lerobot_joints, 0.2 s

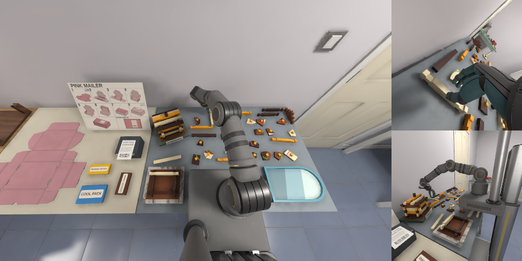R joints -9 68 15 56 128 -76 -54, 587 47 49, 0 0 -100, 5 -100 0, 22, tips 13 22 104, 18 57 105, 3 57 105. Torso joints 587. Base. Head 0 58. Camera 9 159 745, 53 0 -85, 0 -100 0
{"j1.pos": -8.8, "j2.pos": 67.9, "j3.pos": 15.3, "j4.pos": 56.4, "j5.pos": 127.7, "j6.pos": -75.8, "j7.pos": -54.4, "grip.pos": 28, "thumb_x.pos": 12.9, "thumb_y.pos": 21.7, "thumb_z.pos": 104.3, "index_x.pos": 17.9, "index_y.pos": 56.6, "index_z.pos": 105.1, "middle_x.pos": 3.4, "middle_y.pos": 56.8, "middle_z.pos": 105.0, "t1.pos": 587.2, "forward.pos": 0.0, "left.pos": 0.0, "turn_left.pos": 0.0, "pan.pos": 0.0, "tilt.pos": 58.1}

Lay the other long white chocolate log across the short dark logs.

{"j1.pos": -9.1, "j2.pos": 69.8, "j3.pos": 15.1, "j4.pos": 56.3, "j5.pos": 127.1, "j6.pos": -74.4, "j7.pos": -53.5, "grip.pos": 28, "thumb_x.pos": 13.1, "thumb_y.pos": 21.5, "thumb_z.pos": 104.0, "index_x.pos": 17.9, "index_y.pos": 56.5, "index_z.pos": 105.1, "middle_x.pos": 3.4, "middle_y.pos": 57.6, "middle_z.pos": 105.2, "t1.pos": 587.2, "forward.pos": 0.0, "left.pos": -0.1, "turn_left.pos": 0.0, "pan.pos": 0.0, "tilt.pos": 58.1}
